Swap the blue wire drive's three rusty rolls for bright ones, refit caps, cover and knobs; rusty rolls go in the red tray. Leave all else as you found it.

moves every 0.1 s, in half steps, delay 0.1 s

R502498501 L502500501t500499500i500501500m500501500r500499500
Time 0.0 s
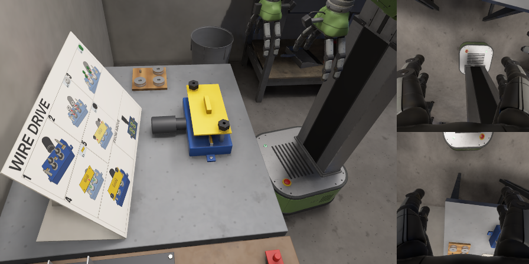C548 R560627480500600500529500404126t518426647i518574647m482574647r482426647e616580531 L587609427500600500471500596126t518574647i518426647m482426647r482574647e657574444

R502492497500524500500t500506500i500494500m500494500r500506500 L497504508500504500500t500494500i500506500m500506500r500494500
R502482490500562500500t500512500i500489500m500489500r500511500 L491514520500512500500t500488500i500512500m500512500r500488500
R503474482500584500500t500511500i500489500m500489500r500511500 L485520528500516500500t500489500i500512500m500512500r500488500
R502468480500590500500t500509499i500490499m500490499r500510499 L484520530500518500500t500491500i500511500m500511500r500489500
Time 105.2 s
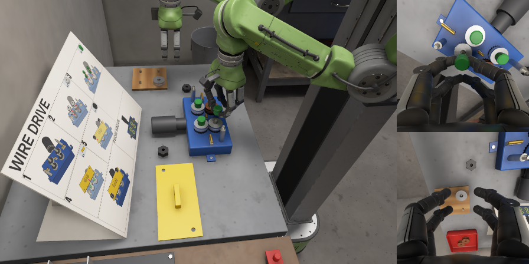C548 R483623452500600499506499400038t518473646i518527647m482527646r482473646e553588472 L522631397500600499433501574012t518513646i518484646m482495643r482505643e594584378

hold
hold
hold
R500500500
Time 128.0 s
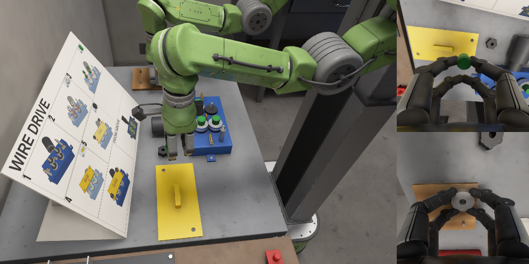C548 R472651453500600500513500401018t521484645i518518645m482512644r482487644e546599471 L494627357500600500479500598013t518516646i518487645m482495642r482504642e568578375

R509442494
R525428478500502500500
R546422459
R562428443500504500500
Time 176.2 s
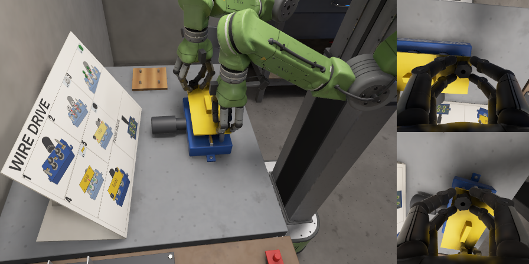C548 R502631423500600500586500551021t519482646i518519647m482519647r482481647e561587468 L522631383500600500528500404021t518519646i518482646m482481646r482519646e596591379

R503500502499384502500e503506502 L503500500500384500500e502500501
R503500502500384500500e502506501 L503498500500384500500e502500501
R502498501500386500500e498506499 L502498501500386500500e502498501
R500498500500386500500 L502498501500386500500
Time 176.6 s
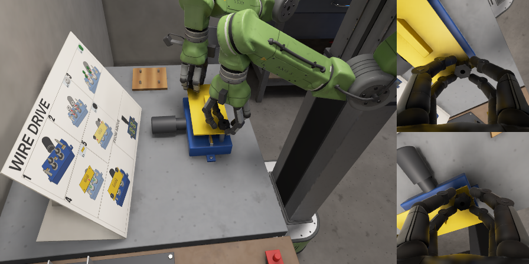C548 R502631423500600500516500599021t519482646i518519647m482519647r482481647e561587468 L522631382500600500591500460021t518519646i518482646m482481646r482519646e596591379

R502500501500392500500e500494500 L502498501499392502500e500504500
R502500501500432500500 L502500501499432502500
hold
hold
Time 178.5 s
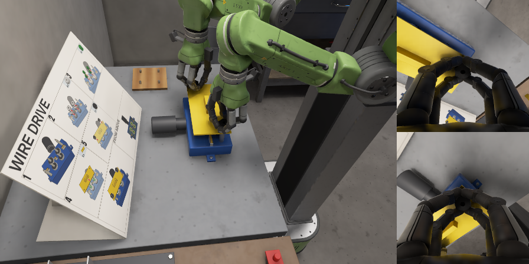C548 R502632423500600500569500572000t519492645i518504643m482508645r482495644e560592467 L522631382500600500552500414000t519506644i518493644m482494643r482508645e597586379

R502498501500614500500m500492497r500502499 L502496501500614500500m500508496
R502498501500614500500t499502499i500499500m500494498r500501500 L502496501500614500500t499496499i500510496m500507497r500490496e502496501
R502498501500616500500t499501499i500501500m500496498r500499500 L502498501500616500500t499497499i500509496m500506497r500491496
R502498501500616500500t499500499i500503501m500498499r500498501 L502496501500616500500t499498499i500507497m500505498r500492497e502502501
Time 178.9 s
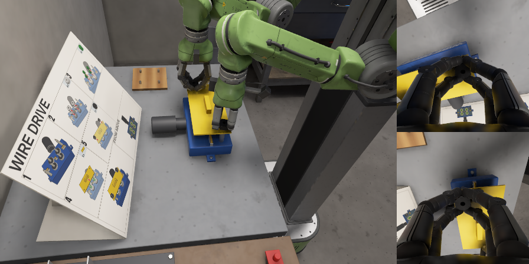C548 R502631423500600500600500493000t519491646i518506645m482509646r482494645e559596466 L522631382501600500468500405000t519506644i518492645m482494644r482508645e598583379

R500498500501614498500i500504501r500497501 L502498501500614500500t500499500i500505498m500503499r500494498e500506500
R502498501501614498500t499500500m500499499r500497501 L502498501502614501500t499500500i500503499m500501500r500496499
R502498501500616500500t500502499i500501500m500496498r500499500e500496500 L502498501500616500500t500501500i500502499m501500500r500497499e503498500
R502500501500616500500t500505498i500495498m500491496r500505498e502496501 L502498501500616500500t500502500i500501499m500499500r500499499e500506500
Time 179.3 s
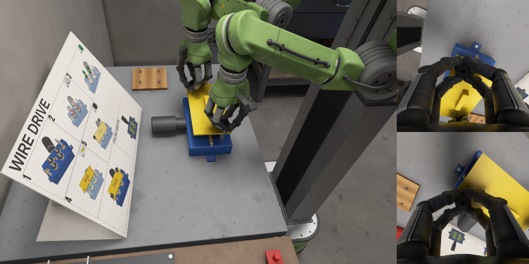C548 R502631422500600500559500419002t518490646i518508645m482510646r482492645e559596466 L522631382500600500407501463000t519507645i518492645m482493644r482508645e598582379

R502500501500616500500t500507498i500493498m500490496r500507498 L502498501500616500500t500502501i500499500m500498501r500500499
R502498501500616500500t500507497i500492497m500489495r500508497 L502500501500616500500i500500499m500499500e503498500
R502498501500614500500i500494498m500490496r500505498 L502500501500616500500t499498500i500505498m500503499r500495498e502506501
R502500501500614500500t500504498i500497499m500494497r500502499e500498500 L503498500500614500500t500496498i500508497m500506497r500492497e502506501
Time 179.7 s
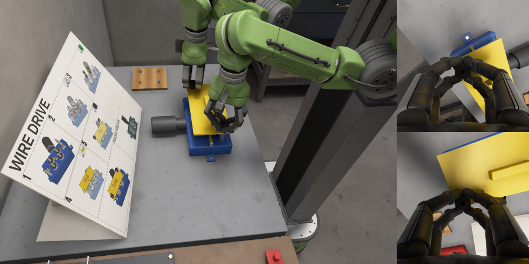C548 R502631422500600500476500403000t519491646i518506645m482508645r482494645e559596466 L522631382501600500412501548002t519508645i518491645m482492645r482509645e598582379

R502498501500616500500t499502499i500499500m500496498r500499500 L503498500500614500500t500495498i500509497m500507498r500491497
R502498501500616500500t499501499i500501500m500498499r500498500e500498500 L502498501500616500500t500496499i500507498m500505499r500493498e503500500
R502500501499616502500t499501500i500502501m500499500r500498501 L502498501502616501500t499498499i500504499m500503499r500495498
R503500502500608503500 L502498501502608501500t499499500i500503499m500501499r500497499
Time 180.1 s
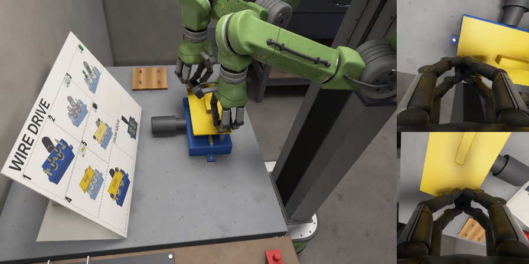C548 R502631422501600500410501456001t519490646i518507645m482508645r482492645e559596466 L522631382501600499480501598000t519507645i518492645m482493645r482508645e598582379

R502498501500566500500t500505498i500498499m500495498r500503499 L502500501500568500500t500501500i500502499m500500499r500498499
R502500501500524500500t500504499 Lt500501500i500501499m500499500r500499499
R502500501500504500500t500502499i500501500m500497499r500501500 Li500499500m500499501r500501500
Rm500498499r500499500 Lt500501501m500498501
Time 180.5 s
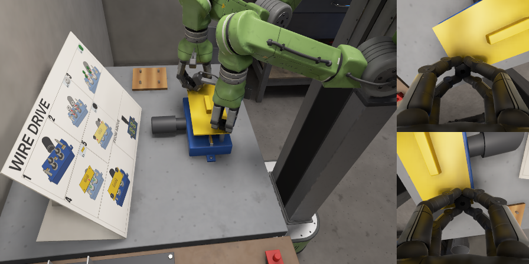C548 R502631423500600500400500506000t519491646i518507645m482508645r482492645e559597466 L522631382500600500531500595000t519508645i518492645m482492645r482508645e598580379

Rt500501500i500502501m500499500r500498501 Li500501500m500500501r500499500
Rt500501500m500499500 Lt500499500i500502500m500501500r500498500
Rt500501500i500501500r500500501 Lt500502500i500499500m500498500r500501500
Rt500499500i500500499m500500499r500501500 Lt499507501i500494501m500493501r500506501
R502500501500498500500i500501500m500501500r500499500 Lt499510501i500490501m500490501r500510501
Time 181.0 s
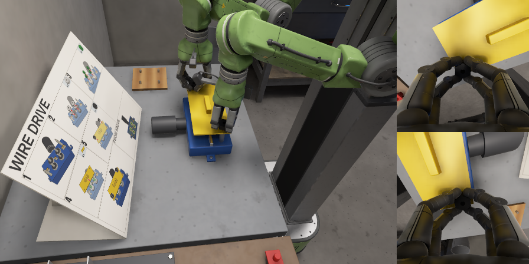C548 R502631423500600500400500506002t519490646i518508645m482509646r482491646e559597466 L522631382500600500531500595002t519509646i518491645m482491645r482509646e598580379

Rt500498500i500502500m500502500r500498499 Lt500509500i500491501m500490501r500509501
Rt500497500i500503500m500503500r500497499
R502498501500492500500t500494500i500508500m500507500r500493500e502492501 L502498501500492500500t500502500m500497500e498514499
R502498501500452500500t500494500i500510501m500508500r500492501 L502498501500450500500
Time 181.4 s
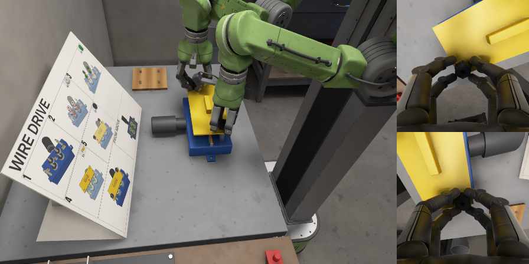C548 R502632423500600500400500504007t519488646i518510645m482511646r482489645e559597466 L522631382500600500530500595022t519519646i518481647m482481646r482518647e598581379

R502498501500410500500t500495500m500506501 L502498501500408500500
R502500501500390500500i500504501r500496501 L502500501500390500500
R502500501500386500500 L502500501500386500500
R502498501500384500500m500501500 L502498501500384500500
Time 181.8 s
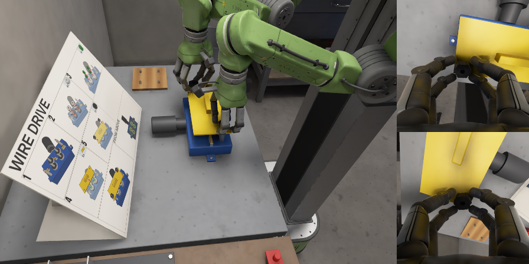C548 R502632423500600500419500441021t519482646i518519646m482518646r482482646e559594467 L522631382500600500464500593022t518520647i518481647m482481646r482519647e597585379

R503498500500384500500 L502498501500384500500
R503500500500386500500 L503500500498386499500
R502500501500386500500 L503500500498386499500
R502498501500386500500e502492501 L502498501500386500500e497508500
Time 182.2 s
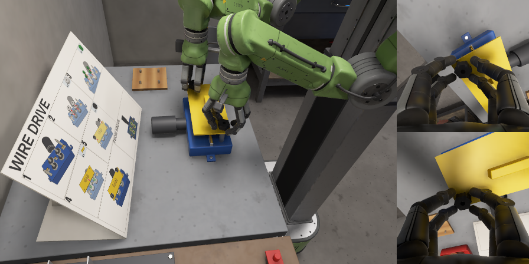C548 R502632422500600500493500400021t519482646i518519646m482519646r482481647e560590467 L522631382500600500405500532022t518520647i518481647m482481646r482519647e596590379

R502498501500386500500e500502500 L500498503500386500500e500500500
R502500501500384500500 L502500501500384500500e500498500
R502500501500384500500e502492501 L502500501500384500500e500500500
R504498501500386500500e502500501 L502498501500386500500e500500500
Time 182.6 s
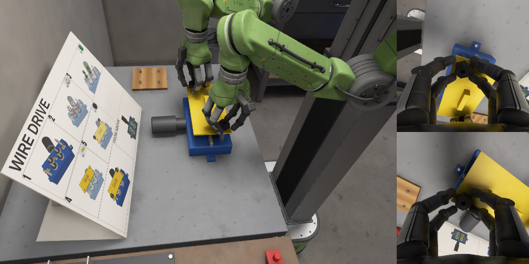C548 R502631423500600500572500431021t519482646i518519646m482519646r482481647e561588467 L522631382500600500415500448022t518520647i518481647m482481646r482519647e596591379

R504498501500386500500e500506500 L502500501500386500500e500502500
R502498501500384500500e500506500 L502500501500384500500e500500500
R500498500500384500500e498506499 L502498501500384500500e500500500
R502500501500384500500 L502498501500384500500e500500500
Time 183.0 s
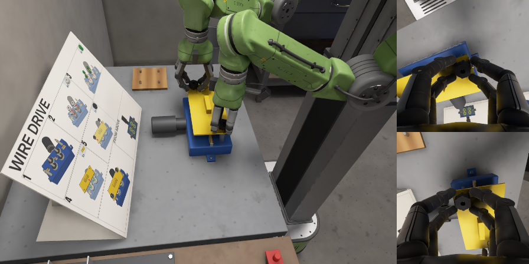C548 R502631423500600500599500510021t519482646i518519646m482519646r482481647e561589468 L522631382500600500485500401022t518520647i518481647m482481646r482519647e596591379

R502500501500386500500e503492502 L503500500500386500500e502500501
R502498501500386500500e502500501 L503500500500386500500e502500501
R502498501500384500500e500506500 L503500502500384500500e502500501
R502498501500384500500e500506500 L502498501500384500500e500502500
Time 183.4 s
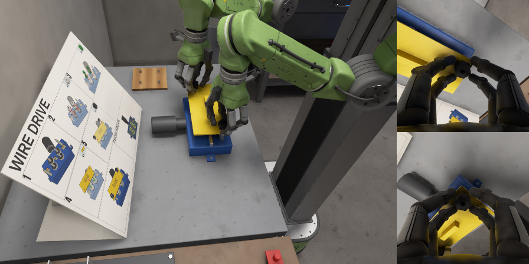C548 R502631423500600501556500583021t519482646i518519646m482519646r482481647e561588468 L522631382500600500566500425022t518520647i518481647m482481646r482519647e596591379

R502500501500386500500 L502498501500386500500e500502500
R502500501500386500500e503492502 L502498501499386502500e500502500
R502498501498392499500e502500501 L502498501499392502500e503500500
R503498500498432499500 L503500500500432500500
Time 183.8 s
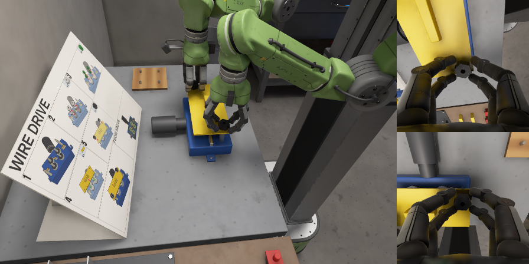C548 R502632423500600501474499596021t519482646i518519646m482519646r482481647e561588468 L522631382500600500600500501022t518520647i518481647m482481646r482519647e596592379

R502498501
L502500501
R502500501499500502500
hold
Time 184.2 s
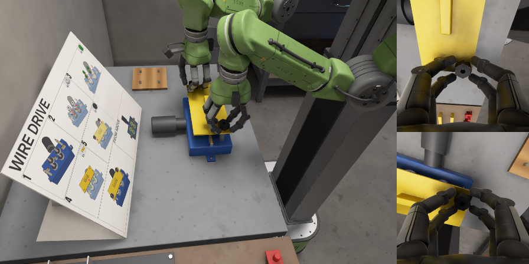C548 R502631423500600500455500589021t519482646i518519646m482519646r482481647e561588468 L522631382500600500598500520022t518520647i518481647m482481646r482519647e596592379

hold
Rt500502500i500498500m500498500r500503500 L502498501t500497500i500503500m500502500r500497500
R502496501500502500500t500504500i500496500m500496500r500505500 Lt500495500i500505500m500504500r500495500
Rr500505500 Lt500495500i500505500r500495500
Rt500504500i500496500m500496500r500505499 Lt500495500i500505500m500504500r500494500
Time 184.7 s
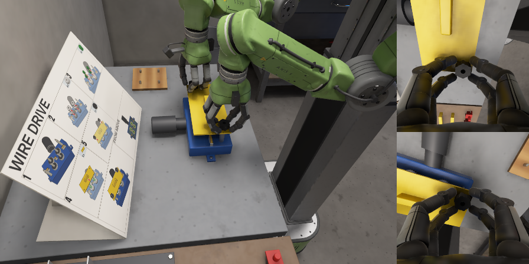C548 R502631423500600500455500590018t519483646i518517646m482517646r482484647e561588468 L522631382500600500598500520018t518517647i518483647m482482646r482517647e595592379

Rt500504500i500496500m500495500r500505499 Lt500495500i500505500m500504500r500494500
R503500500500508500500i500496500r500505500 L502498501500508500500t500495500i500505500m500504500r500494500
R502500501500546500500t500504500i500496500m500495500r500505500 L502498501500546500500t500495500i500505500m500504500r500494500
R502498501500586500500t500504500i500496500m500495500r500505500 L502498501500588500500t500495500i500505500m500504500r500494499
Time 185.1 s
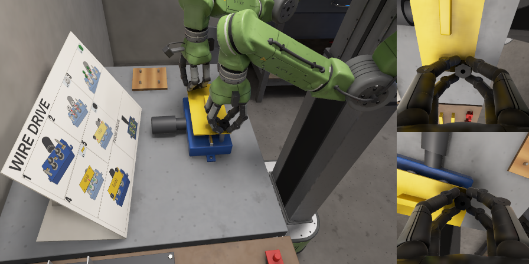C548 R502631422500600500458500591009t519488646i518513646m482512646r482488646e561588468 L522631382500600500598500518006t518511647i518489647m482487646r482510647e595592379

R502498501500606500500t500499500i500496500m500499500r500505500 L502498501502606501500t500495500i500501499m500504500r500498499
R502500501500610500500i500495500m500501500r500506500 L502500501502608501500m500505500
R502500501500610500500i500494500e498502499 L502500501499610502500t500500499m500505500e504494501
R502500501500610500500i500494499 L502500501499610502500m500505500
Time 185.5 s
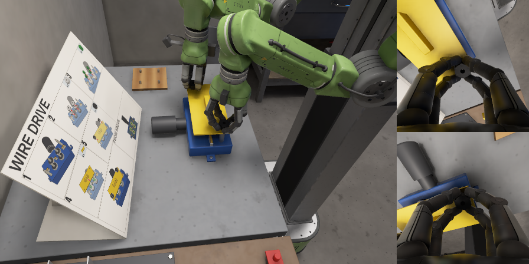C548 R502631423500600500529500596006t519488646i518510647m482512647r482492648e560591467 L522631382500600501585500448001t518506647i518489647m482490647r482510648e597588379

R502500501500610500500t500505498i500492496m500491496r500509495 L502500501500610500500t500496498i500506498m500505498r500493497
R502500501500610500500t500510496i500485492m500483493r500517491 L502500501500610500500t500490497i500513495m500511494r500485494
R502500501501610498500t500514494i500480489m500478490r500522488 L502498501500610500500t500485494i500519491m500518490r500479490
R502498501501610498500i500485492r500518490 L502498501500610500500t500486493i500520490m500517490r500478489
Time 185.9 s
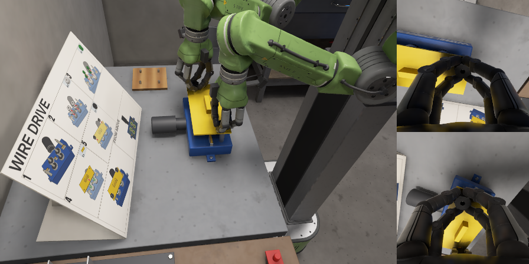C548 R502631423500600500590500543000t519490645i518505645m482509646r482496646e560593467 L522631382500600501519501402000t519505646i518490646m482494646r482509647e597586379

R502498501500610500500t499511495i500487494r500517491 L502498501500610500500
R502498501499610502500 L503498502499610502500t499489494m500516492e501496498
R502498501500608500500 L503498502499610502500e500504500
R502498501500608500500 L503496502500610500500m500515492r500480490e500502500
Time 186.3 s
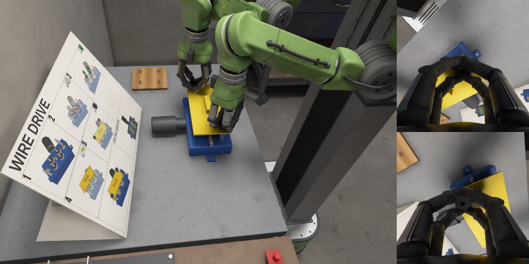C548 R502631422500600500592500462000t519492645i518503645m482509646r482497645e559597466 L522632382500600500440501420000t519502645i518491646m482495645r482508647e598583379

R502498501500610500500 L503498502500610500500e500500500
R502498501500610500500 L503498502500608500500
R502498501500610500500 L503498502500608500500e500496500
R502498501500610500500 L503498502500610500500e500504500
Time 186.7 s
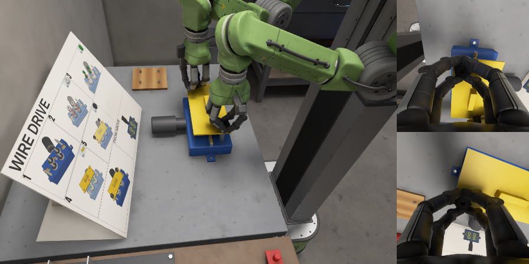C548 R502632422500600500535500406000t519491645i518503645m482509646r482497645e559597466 L522632382501600500400501490000t519502645i518491646m482495645r482508647e598583379

R502498501500610500500 L504498501500610500500e500506500
R502498501500610500500 L504498501500610500500
R502498501499610502500e498496499 L503498500500610500500e502498501
R502498501499610502500t499511495i500488494m500480490r500515492e502496501 L503498500500610500500e500504500
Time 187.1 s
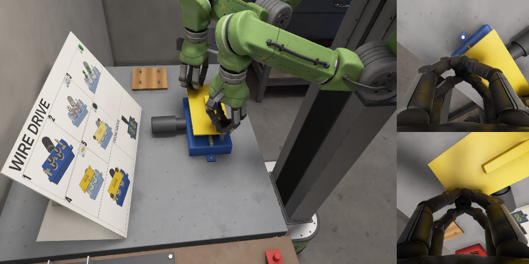C548 R502632422500600500454501411000t519491645i518503645m482509646r482497645e559597466 L522632382500600500426501567000t519502645i518491646m482496645r482508647e598583379

R502498501500610500500 L503498500500610500500
R502498501500602500500 L503498500500602500500
R502498501500564500500 L503498500500564500500m500514493
Rt499512494i500490495 L503498500500524500500
